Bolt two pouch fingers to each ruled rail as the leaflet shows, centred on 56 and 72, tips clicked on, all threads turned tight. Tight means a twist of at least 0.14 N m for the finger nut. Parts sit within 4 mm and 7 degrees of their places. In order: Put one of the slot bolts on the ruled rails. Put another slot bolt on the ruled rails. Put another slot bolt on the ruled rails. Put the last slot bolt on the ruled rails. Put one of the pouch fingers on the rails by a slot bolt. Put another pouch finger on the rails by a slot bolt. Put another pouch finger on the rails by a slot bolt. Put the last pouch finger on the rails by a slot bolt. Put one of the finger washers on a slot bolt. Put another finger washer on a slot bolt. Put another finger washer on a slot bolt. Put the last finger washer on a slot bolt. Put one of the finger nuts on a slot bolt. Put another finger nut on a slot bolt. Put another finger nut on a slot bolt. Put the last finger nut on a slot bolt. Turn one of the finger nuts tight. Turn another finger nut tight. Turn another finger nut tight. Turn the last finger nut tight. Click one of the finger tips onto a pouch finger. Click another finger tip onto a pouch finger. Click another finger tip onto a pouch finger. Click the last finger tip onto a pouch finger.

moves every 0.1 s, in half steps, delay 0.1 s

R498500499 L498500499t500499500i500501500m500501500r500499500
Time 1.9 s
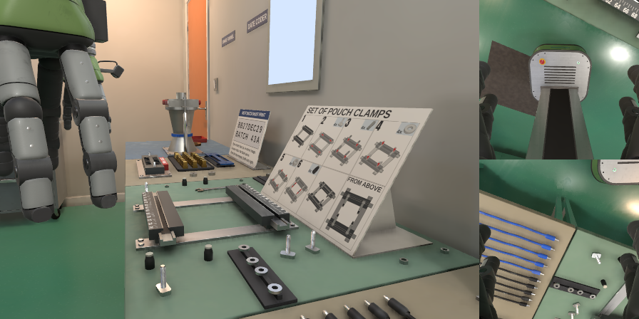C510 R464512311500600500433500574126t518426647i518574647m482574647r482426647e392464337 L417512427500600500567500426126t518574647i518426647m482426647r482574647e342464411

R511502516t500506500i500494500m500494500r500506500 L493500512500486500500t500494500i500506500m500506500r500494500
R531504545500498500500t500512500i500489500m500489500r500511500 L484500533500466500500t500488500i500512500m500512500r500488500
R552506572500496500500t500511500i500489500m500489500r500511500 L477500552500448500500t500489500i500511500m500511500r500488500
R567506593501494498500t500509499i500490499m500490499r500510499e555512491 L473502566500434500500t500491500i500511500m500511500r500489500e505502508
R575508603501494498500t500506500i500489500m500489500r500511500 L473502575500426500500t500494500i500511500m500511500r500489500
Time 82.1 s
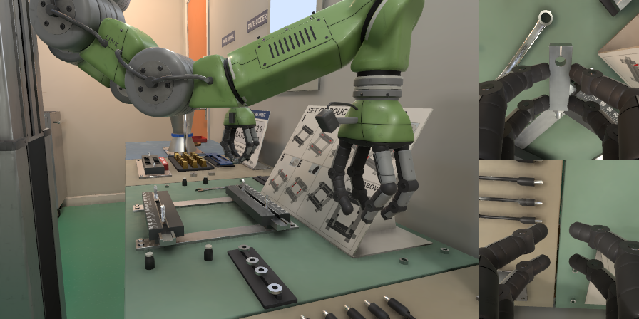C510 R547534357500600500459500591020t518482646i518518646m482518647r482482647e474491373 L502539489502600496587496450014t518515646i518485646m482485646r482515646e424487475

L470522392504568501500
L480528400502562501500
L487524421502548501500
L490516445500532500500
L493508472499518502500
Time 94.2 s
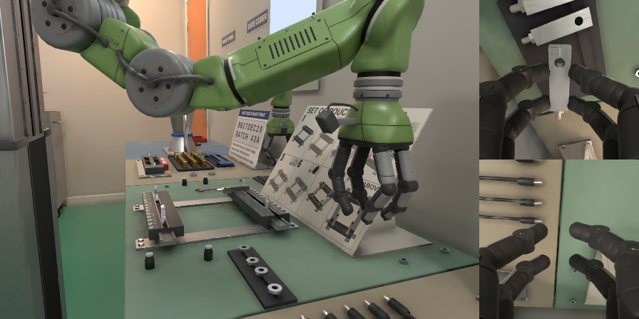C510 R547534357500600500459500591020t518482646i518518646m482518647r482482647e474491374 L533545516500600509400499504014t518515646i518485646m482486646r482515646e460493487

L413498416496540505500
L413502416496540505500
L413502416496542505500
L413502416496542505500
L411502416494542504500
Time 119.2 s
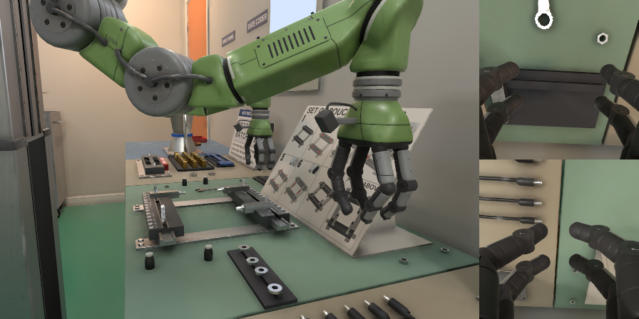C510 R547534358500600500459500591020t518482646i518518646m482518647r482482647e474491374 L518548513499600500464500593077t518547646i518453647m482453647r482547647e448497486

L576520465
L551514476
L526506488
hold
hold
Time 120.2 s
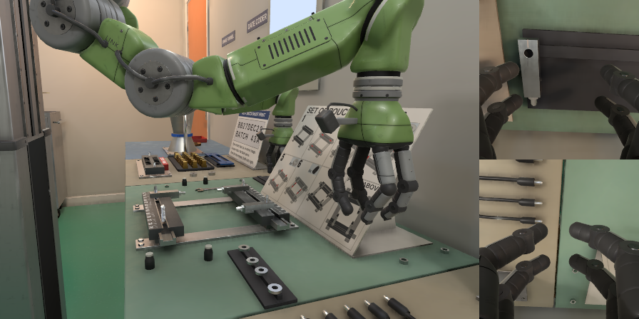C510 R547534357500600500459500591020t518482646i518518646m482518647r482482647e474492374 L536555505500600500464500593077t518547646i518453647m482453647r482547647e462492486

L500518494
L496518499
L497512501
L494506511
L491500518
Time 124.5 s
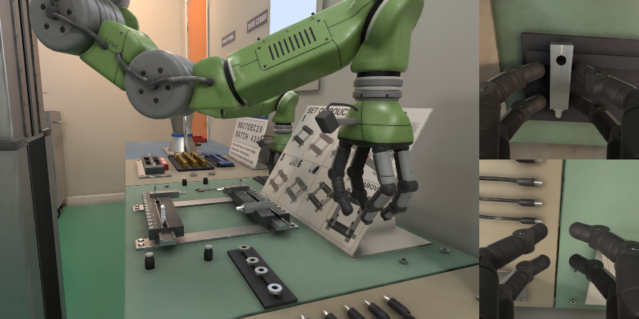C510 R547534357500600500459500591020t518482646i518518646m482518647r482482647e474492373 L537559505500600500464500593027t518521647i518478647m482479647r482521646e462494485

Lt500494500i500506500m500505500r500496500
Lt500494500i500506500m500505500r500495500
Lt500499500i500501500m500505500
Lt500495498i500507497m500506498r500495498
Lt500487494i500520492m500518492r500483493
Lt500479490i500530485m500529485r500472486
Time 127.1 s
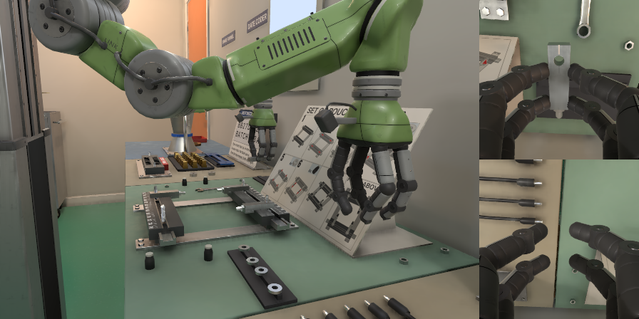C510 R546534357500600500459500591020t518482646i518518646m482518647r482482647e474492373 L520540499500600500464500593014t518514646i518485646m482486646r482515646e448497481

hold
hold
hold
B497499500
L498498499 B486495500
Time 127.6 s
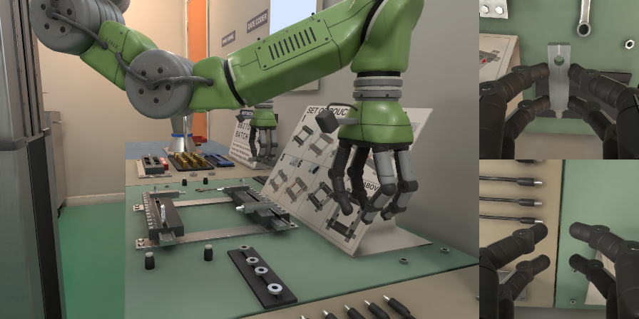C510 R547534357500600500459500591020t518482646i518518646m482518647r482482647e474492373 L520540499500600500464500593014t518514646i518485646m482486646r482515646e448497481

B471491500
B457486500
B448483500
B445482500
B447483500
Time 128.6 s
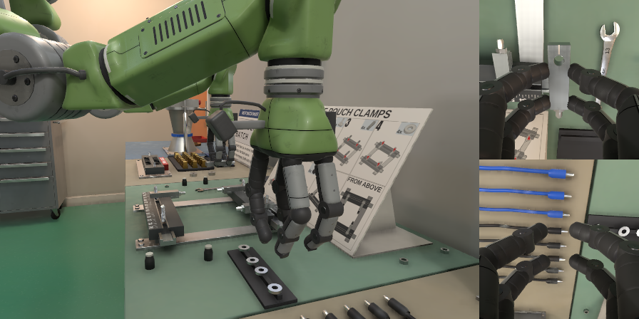C510 R515534333500600500459500591020t518482646i518518646m482518647r482482647e443492350 L489539475500600500464500593014t518514646i518485646m482486646r482515646e417497458

hold
hold
hold
hold
hold
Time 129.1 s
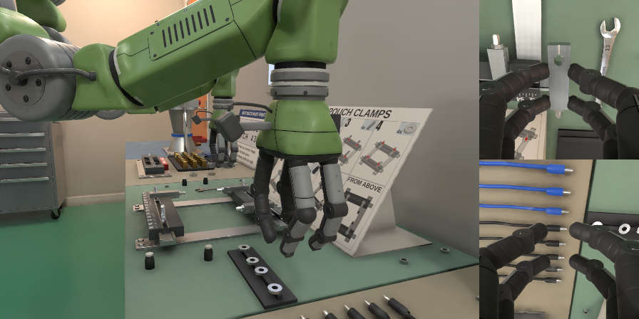C510 R516534334500600500459500591020t518482646i518518646m482518647r482482647e443492350 L490540476500600500464500593014t518514646i518485646m482486646r482515646e417497458

hold
hold
L492502468
L482504430
L475504396500502500500
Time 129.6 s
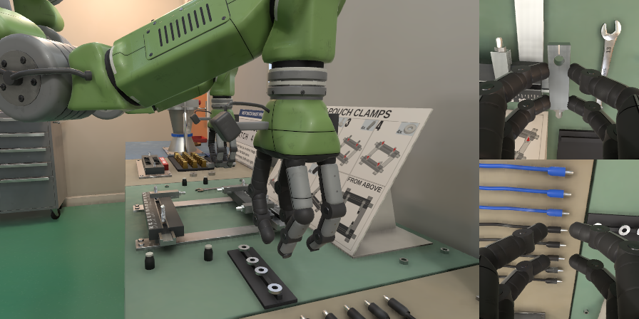C510 R516534334500600500459500591020t518482646i518518646m482518647r482482647e443492350 L489540473500600500464500593014t518514646i518485646m482486646r482515646e416498457

L472506380
R496498499 L471508371500502500500
L471510371498502499500
L473508372
L473508374497502501500
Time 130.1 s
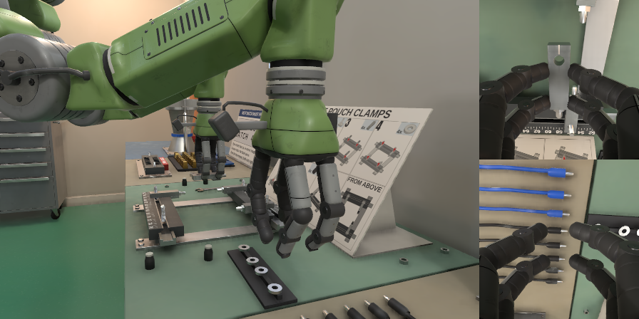C510 R516534333500600500459500591020t518482646i518518646m482518647r482482647e443492350 L483542443500600501465499594014t518514646i518485646m482486646r482515646e409501447

L474508376
L475506385497502501500
L480504408498502499500
L485502435
L492500468
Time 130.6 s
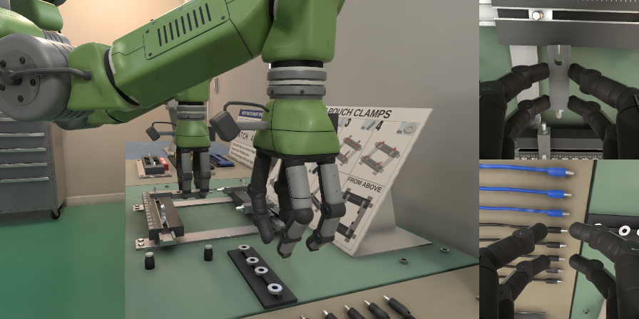C510 R516534334500600500459500591020t518482646i518518646m482518647r482482647e443492350 L477544414500600501467499594014t518514646i518485646m482486646r482515646e408503439

hold
hold
hold
hold
hold
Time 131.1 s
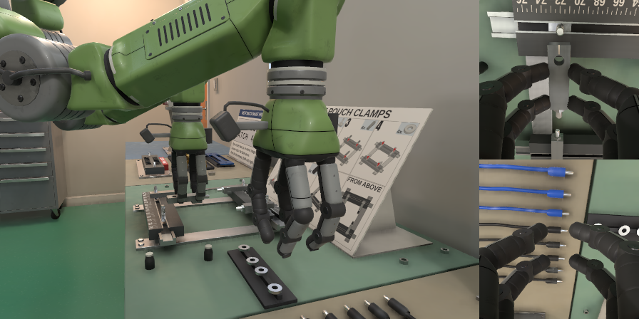C510 R516534334500600500459500591020t518482646i518518646m482518647r482482647e443492350 L476544408500600500467500594014t518514646i518485646m482486646r482515646e408503438

hold
hold
L496498501
hold
L496498501
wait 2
L479498495499504502500
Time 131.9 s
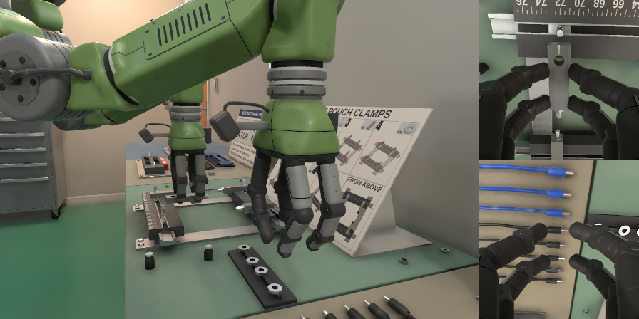C510 R516534334500600500459500591020t518482646i518518646m482518647r482482647e443492350 L476544408500600500467500594014t518514646i518485646m482486646r482515646e408503438

L462496489499506504500
L469496491
L486498497
hold
hold
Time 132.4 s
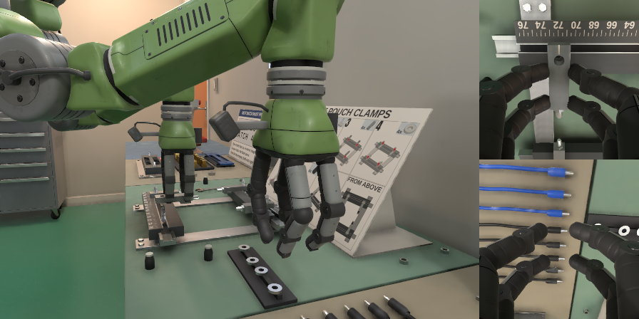C510 R516534334500600500459500591020t518482646i518518646m482518647r482482647e443492350 L470544406498600499469500595014t518514646i518485646m482486646r482515646e405503439

hold
hold
L497504501
L497510501
L497516501
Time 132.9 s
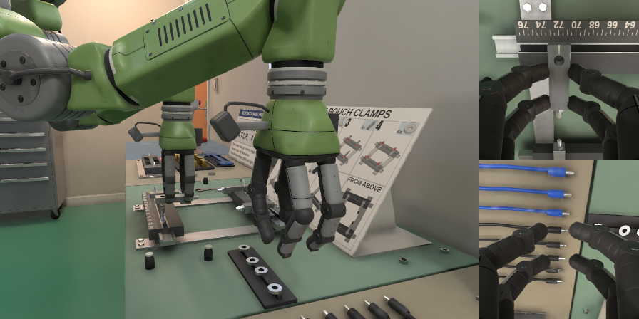C510 R516534334500600500459500591020t518482646i518518646m482518647r482482647e443492350 L471544406498600499469500595014t518514646i518485646m482486646r482515646e405503439

L497520501
L497524501
L497524501
L497520501
L497514501
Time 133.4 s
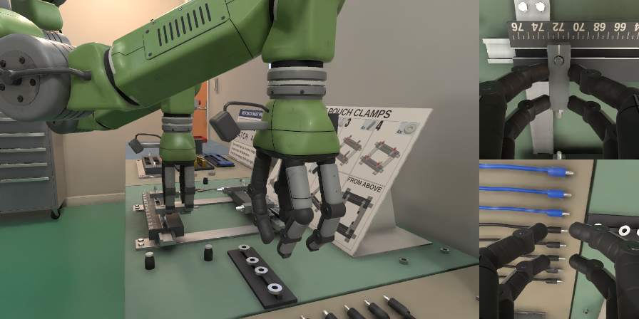C510 R516534334500600500459500591020t518482646i518518646m482518647r482482647e443492350 L471550406498600500469500595014t518514646i518485646m482486646r482515646e404505439

L497508501
hold
hold
Ri500501500m500501500r500499500
Rt500492503i500508503m500508503r500492503
Rt500474506i500526506m500526505r500474505
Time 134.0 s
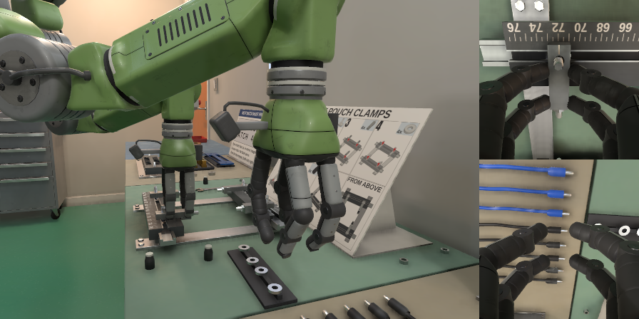C510 R516534334500600500459500591020t518482646i518518646m482518647r482482647e443492350 L471552406498600499469500595014t518514646i518485646m482486646r482515646e403505439

Rt500456503i500544503m500544503r500456503
Rt500457498i500546497m500546497r500454497
Rt500470495i500533495m500532495r500468495
Rr500484495
Rt500494498i500506498m500506498
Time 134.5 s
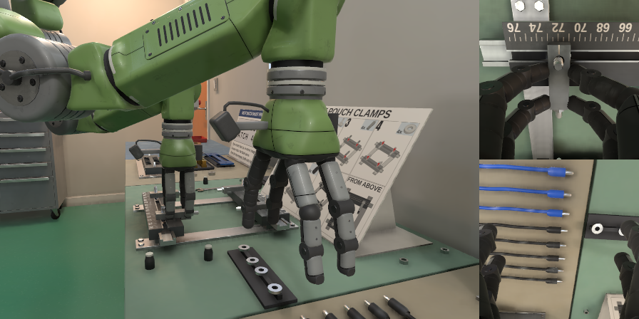C510 R516534334500600500459500591120t518432649i518568649m482568649r482432649e443492350 L471552406498600499469500595014t518514646i518485646m482486646r482515646e403505439

Rt500498499
R497500503500504500500t500505500i500497500m500498500r500502500 Lt500483493i500525489m500524489r500476489
R495508520496520499500t500513500i500492500m500492500r500508500 Lt500494498i500509497m500509497r500491497
R492516540493540495500i500489500m500489500r500512500 Lt500501500i500499500m500499500r500501500
R490524558489560494500t500509499i500490499m500490499r500511500 Lt500501500i500499500r500501500
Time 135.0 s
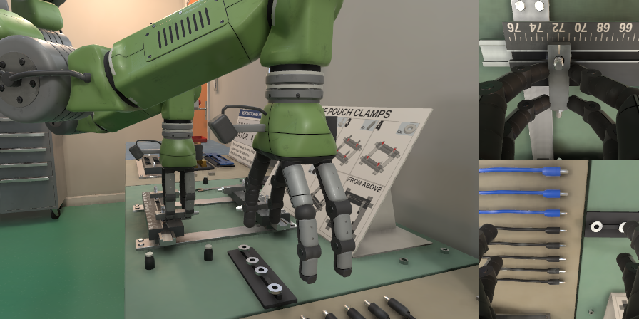C510 R516536336500600498468502595116t518435647i518568647m482568647r482432647e443492350 L471552406498600499469500595015t518515647i518484647m482485647r482516646e403505439

R487528567488570492500t500505499i500490499m500490499r500511499 L497496501t500501500i500499500m500499500r500501500
R485530571489574490500t500505500i500490500m500490500r500511500 L497480501t500502499i500499499m500499499r500502499
R485530571490576486500t500505500i500489500m500489500r500512500 L496462505t500506499i500495499m500494499r500505499
R484530571491576484500t500506500i500488500m500488500r500512498 L495444520t500508500i500493500m500492500r500508500
R482530570491574484500t500507500i500489497m500489497r500512495 L489442543500502500500r500505501
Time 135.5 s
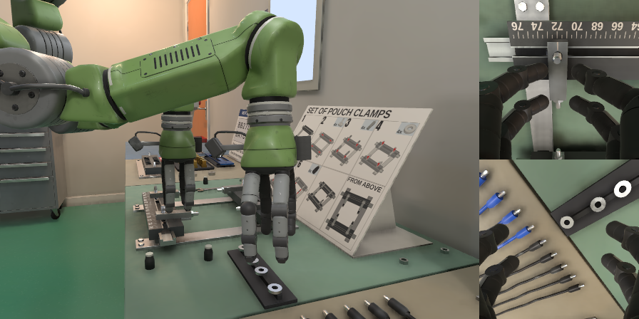C510 R513543353505599486532512594090t518445647i518551647m482551647r482450647e435495357 L470547407498600499469500595024t518520646i518480646m482480646r482520646e404505439

R479528571493574483500t500508500i500488492m500488492r500513489 L483458577m500497501r500503501
R478528575495574479500t500508500i500487486m500487486r500513486 L477480606i500499500m500499500
R476528574495572479500t500508496i500488487m500488487r500511489 L474492620500502500500
R477528570495566479500t500508492i500490492m500490492r500510495 L475494625
R483522555496552482500t500509489i500490497m500490497r500508499e500508513 L476494623
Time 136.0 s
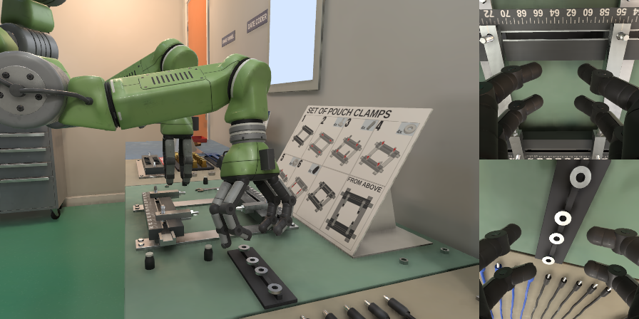C510 R508551372508596475584507554057t518458645i518531633m482531633r482471631e430495361 L466539430499600498471501596033t518525647i518476647m482476647r482525647e397502446

R488516540498536487500t500512488i500494499m500494499 L476494621503502499500
R493508519500520494500t500510491i500495499m500495499r500503499 L476494621
R496502505t500508495 L474494620
Rt500506499m500499500 L474494622504502501500
Rt500505500 L474494622
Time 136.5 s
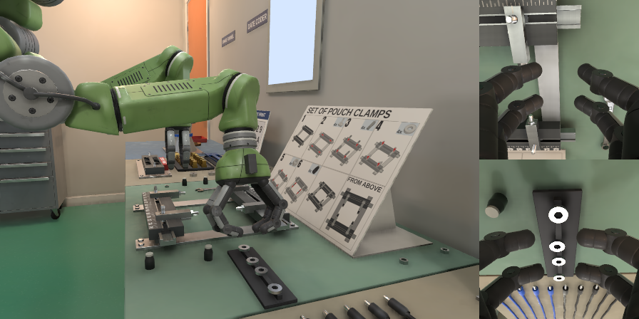C510 R506554379510595471594500533034t518473630i518523630m482523631r482477630e430496363 L460538462500600498472502596033t518525647i518476647m482476646r482525647e389500450

L476494623
L476492623502502501500
L476492623
L476494621
L476492623503502499500
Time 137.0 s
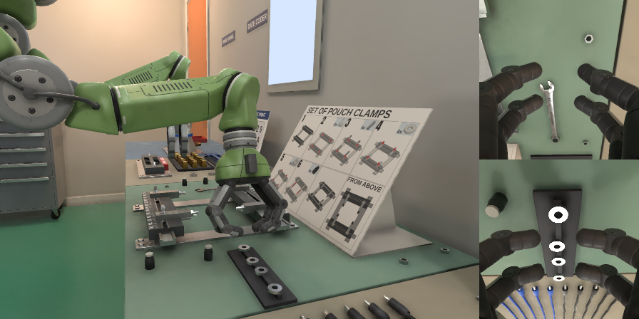C510 R506554379510595471594500533029t518477631i518522630m482523631r482477630e430496363 L454536494499600498474502596033t518525647i518476647m482476646r482525647e392497454

L474492620
L476492617
L477494606
L481496583504502501500
L488496557
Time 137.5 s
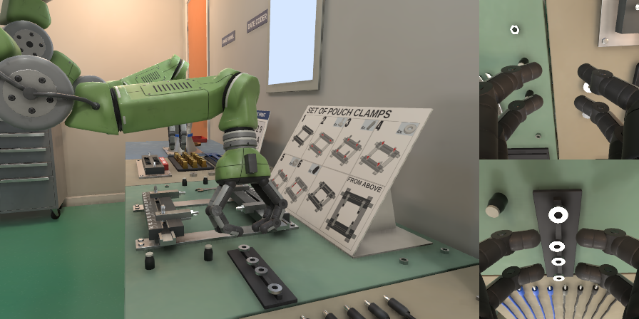C510 R506554379510595471594500533029t518477631i518522630m482523631r482477630e430496363 L448534523500600498474502597033t518525647i518476647m482476646r482525647e399494467

L494496530
hold
hold
L499498497501500498500
hold
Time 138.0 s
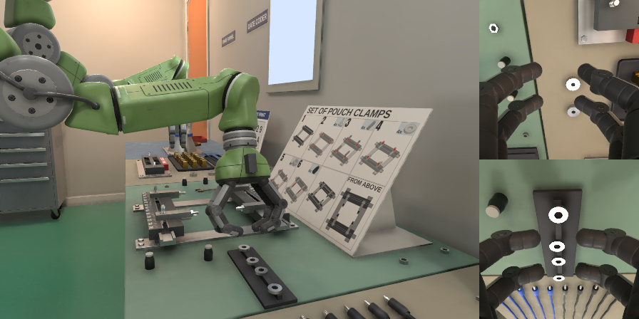C510 R506554379510595471594500533029t518477631i518522630m482523631r482477630e430496363 L447534529500600500475500597033t518525647i518476647m482476646r482525647e401492471

hold
hold
hold
L499498496
hold
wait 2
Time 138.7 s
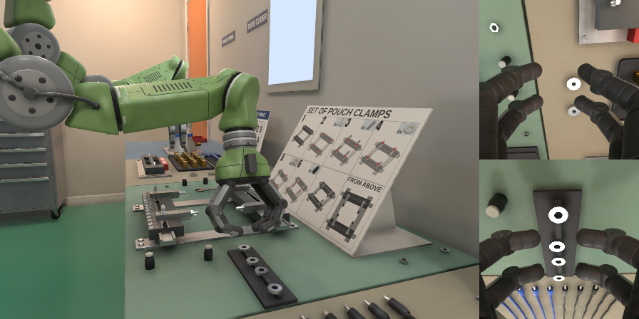C510 R506554379510595471594500533029t518477631i518522630m482523631r482477630e430496363 L447534529500600500475500597033t518525647i518476647m482476646r482525647e401493471

R497516501
R497530503
R497534501499500497500
R498528499
R498516499
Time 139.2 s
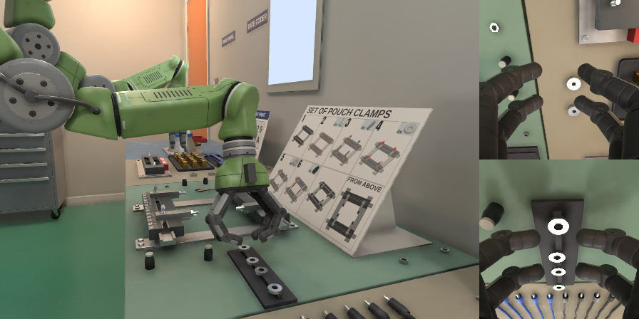C510 R506559379510595471594500533029t518477631i518522630m482523631r482477630e430497363 L447534529500600500475500597033t518525647i518476647m482476646r482525647e401493471

L499498497
hold
R499500497
Rt500502500i500497500m500497500r500502500
Rt500504500i500495500m500495500r500505500
Rt500504500m500495500
R498498499t500504500i500495500m500495500r500505500
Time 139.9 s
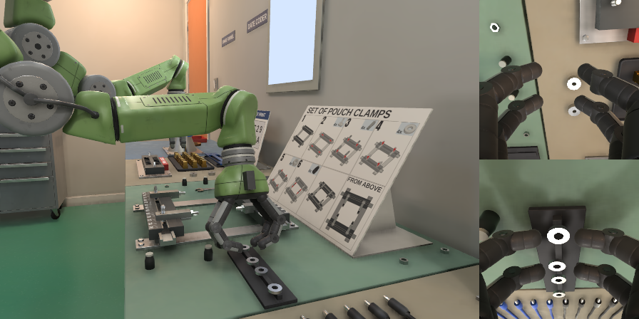C510 R506561379511595470594500533027t518478631i518521630m482522631r482478630e430498363 L448534529500600500475500597033t518525647i518476647m482476646r482525647e401493471

Rt500503500i500495500m500495500r500505500
Rt500503500i500495500m500495500r500505500
Rt500503500i500495500m500495500r500505500
Rt500504500i500495500m500495500r500505500
Rt500499500i500500499m500495500r500505501
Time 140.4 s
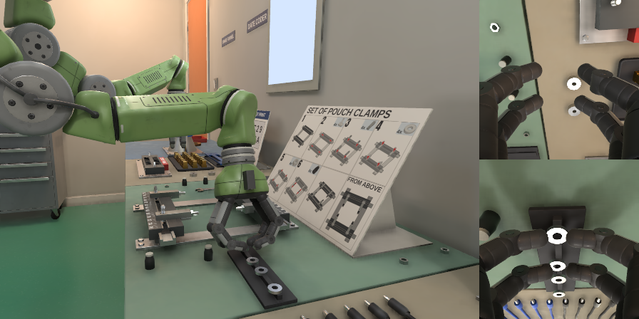C510 R506561379511595470594500533015t518483631i518514631m482514631r482486630e430498363 L448534529500600500475500597033t518525647i518476647m482476646r482525647e401493471

Rt500499499i500500499m500495500r500505500
Rm500495500r500505500
Rt500502499i500499499m500499499r500501499
Rt500505499i500496498m500497498r500503498
Rt500502500i500500501m500497500r500502500
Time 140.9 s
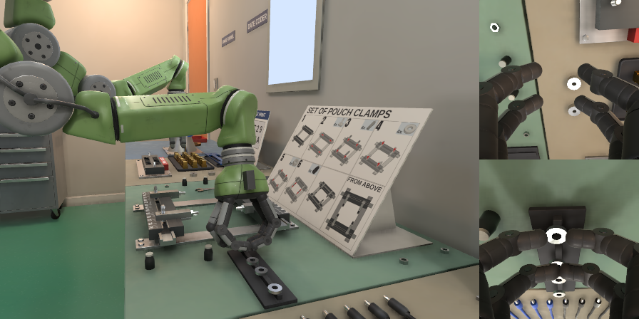C510 R506561379511595470594500533014t518483631i518514630m482507631r482493631e430498363 L448534529500600500475500597033t518525647i518476647m482476646r482525647e401493471

Rt500503499i500498499m500498499r500502499
Rt500505497i500494497m500495497r500505497
Rt500504498r500505497
Rt500505498i500493497r500505498
Rm500495498r500505498
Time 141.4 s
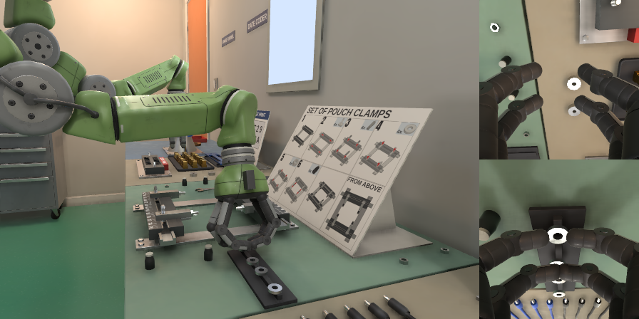C510 R506561379511595470594500533014t518484631i518514631m482506630r482494630e430498363 L447534529500600500475500597033t518525647i518476647m482476646r482525647e401493471

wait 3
R499496497
R498478499
R494458504502498501500
R476440526502488501500
R457432550502476501500
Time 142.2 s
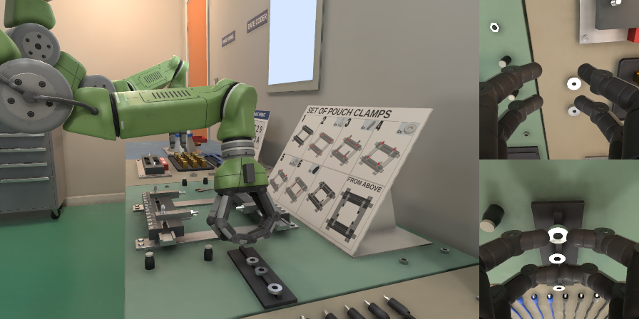C510 R505557380511595471594500534014t518485631i518514631m482506630r482494630e430497363 L448534529500600500475500597033t518525647i518476647m482476646r482525647e401493471

R439446572501468503500
R430466584501466503500
R424482590501464503500
R423492592501464503500
R423498592501464503500
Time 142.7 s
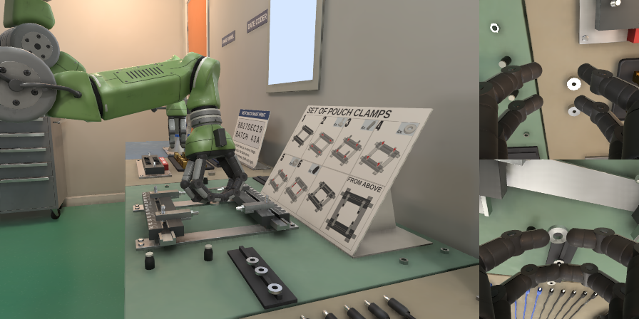C510 R490545398518595476582500558014t518485631i518514631m482506630r482494630e423493362 L447534529500600500475500597033t518525647i518476647m482476646r482525647e401493471

R421502593502464501500
R421502593502466501500e498502518
R421500593500466500500e501502528
R424500590500466500500e501500534
R431500582500468500500e498498535
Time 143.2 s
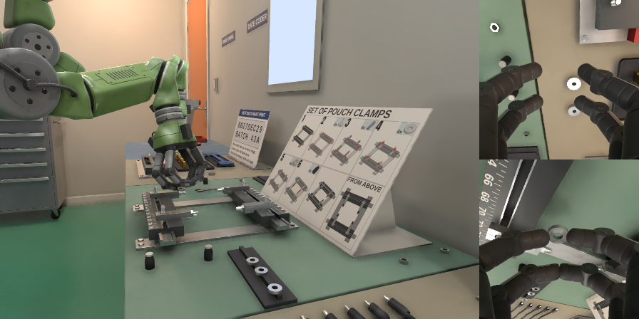C510 R473545420524595481562500578014t518485631i518514631m482506630r482494630e421493365 L448534529500600500475500597033t518525647i518476647m482476646r482525647e401493471

R446500564500476500500e499498532
R461498544500484500500e498498523
R478500520e500500513
R492500506
R498500499502498501500
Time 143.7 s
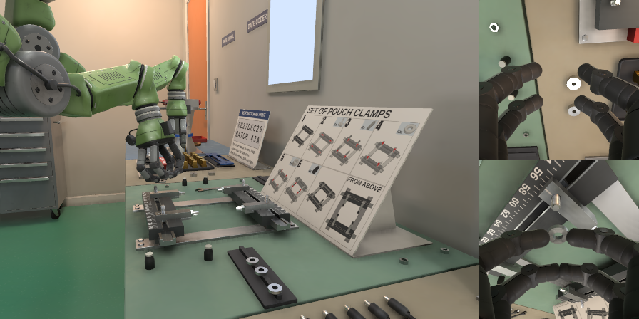C510 R458545438528595486544500590014t518485631i518514631m482506630r482494630e420492372 L447534529500600499475501597033t518525647i518476647m482476646r482525647e401493471

hold
hold
R499498497
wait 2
R486504504
R474508508
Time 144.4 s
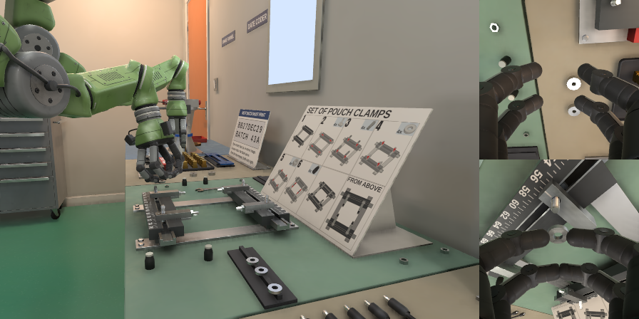C510 R458545438528595487543500590014t518485631i518514631m482506630r482494630e420493372 L447534529500600499475501597033t518525647i518476647m482476646r482525647e401493471

R474508508
R481504506
R489502502
hold
R504504495
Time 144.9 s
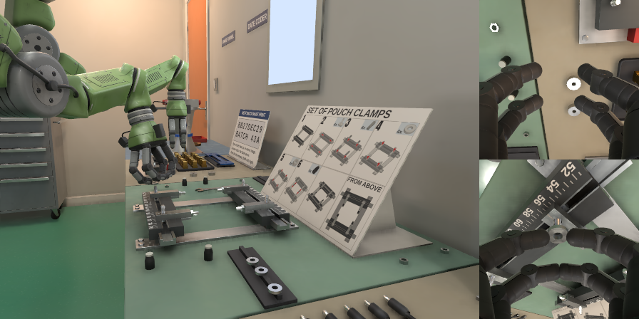C510 R453547440528595487543500590014t518485631i518514631m482506630r482494630e420493373 L447534529500600499475501597033t518525647i518476647m482476646r482525647e401493471

R506508494
R504510495
R501508496
R499504497499500497500
hold
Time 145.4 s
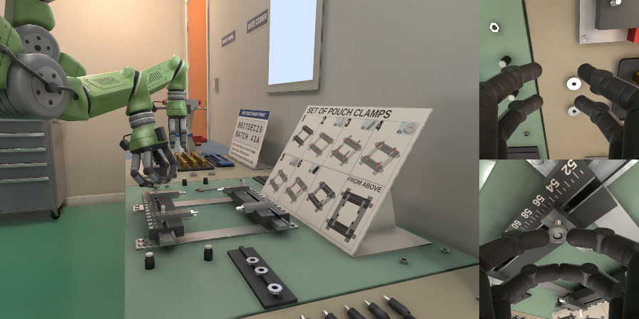C510 R454549439528595487543500590014t518485631i518514631m482506630r482494630e420493373 L448534529500600500475501597033t518525647i518476647m482476646r482525647e401493471

R499498497500500500500
hold
hold
R499510497
R498518499
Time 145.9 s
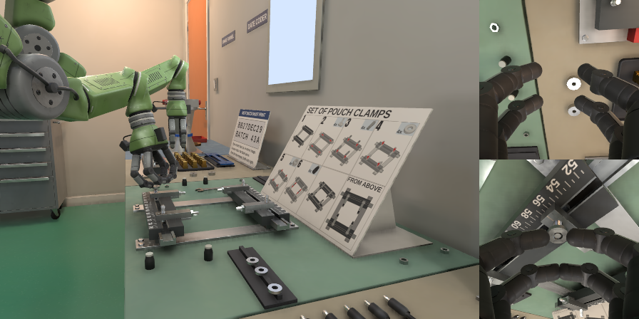C510 R454549439529595486543500590014t518485631i518514631m482506630r482494630e420493373 L447534529500600500475501597033t518525647i518476647m482476646r482525647e401493471

R498514499
hold
R499500497
hold
Rt500503498i500494497m500496498r500504498
Rt500501499i500498499m500499499r500501499
Rt500499500i500501500m500501500r500499500
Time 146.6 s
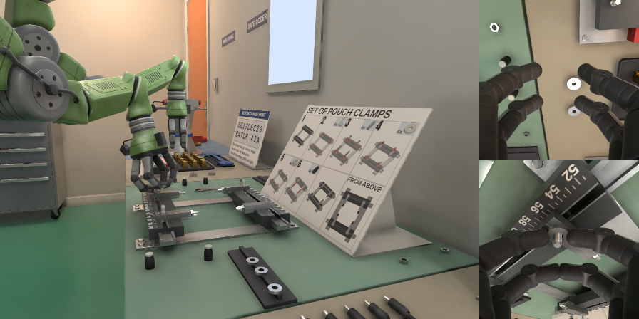C510 R454552439529595486543500590014t518485631i518514631m482506630r482494630e420494373 L447534529500600500475501597033t518525647i518476647m482476646r482525647e401493471

Rt500498500i500502500m500501500r500499500
Rt500498500i500503500m500502500r500498500
Rt500495500i500506500m500510500r500490500
Rt500492500i500509500m500515500r500485500
Rt500495499i500506499
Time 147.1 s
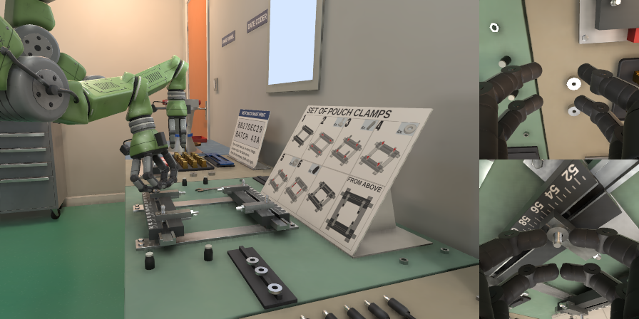C510 R454551439529595486543500590018t518483631i518516631m482508631r482492630e420494373 L447534529500600500475501597033t518525647i518476647m482476646r482525647e401493471

Ri500503499
hold
Rt500501500
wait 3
R499496497
R499480497
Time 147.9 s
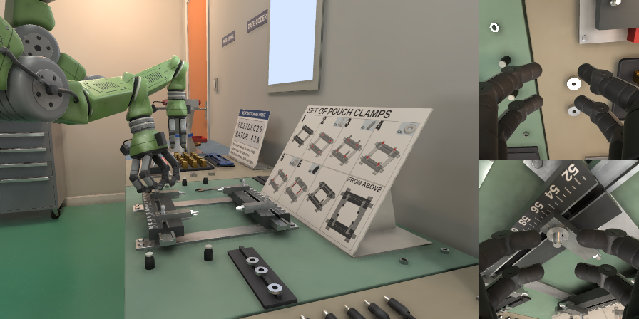C510 R454551439529595486543500590029t518478631i518523630m482522631r482477630e420494373 L447534529500600500475501597033t518525647i518476647m482476646r482525647e401493471

R505466493500502500500
R533470471500510500500
R564484444502518501500
R585494428502524501500
R591498422501526503500
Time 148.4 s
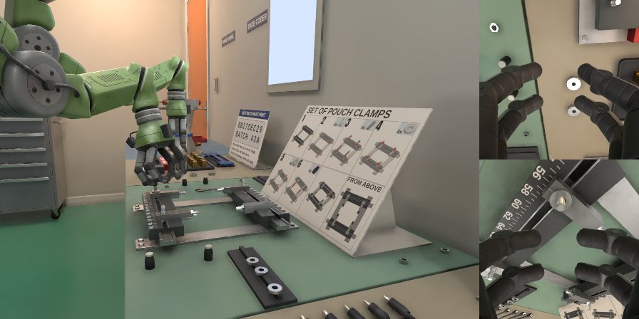C510 R461546434527595485549500587029t518478631i518523630m482522631r482477630e421493370 L447534529500600499475501597033t518525647i518476647m482476646r482525647e401493471

R591500422502526501500
R591500422500526500500
R590500419500526500500
R587500416500526500500
R579504409499528497500
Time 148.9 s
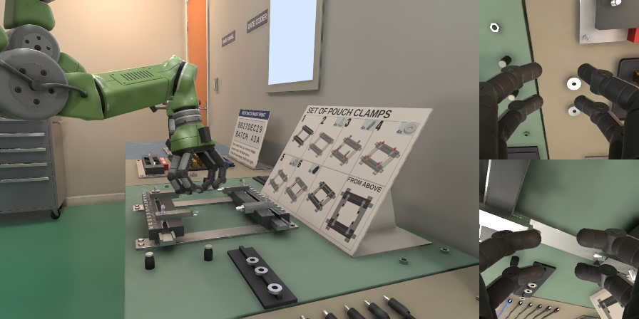C510 R485546414521596481568500573029t518478631i518523630m482522631r482477630e424493366 L447534529500600500475501597033t518525647i518476647m482476646r482525647e401493471

R571508402499528497500
R560512396499528497500
R549516390498526499500
R542518388496526499500
R538520386497526497500
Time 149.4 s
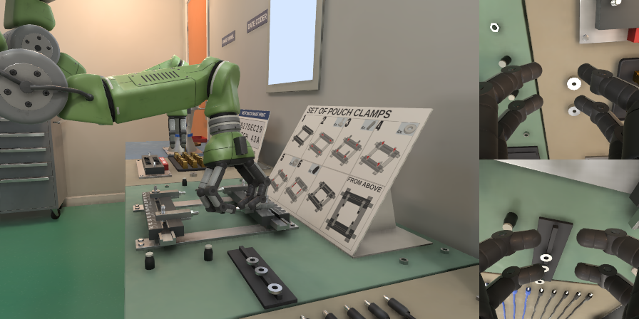C510 R501548391516596477583500556029t518478631i518523630m482522631r482477630e427494363 L448534529500600499475501597033t518525647i518476647m482476646r482525647e401493471

R534518391497524497500
R531516401497522497500
R525512422496518499500
R517510447498512499500
R507504473499506497500
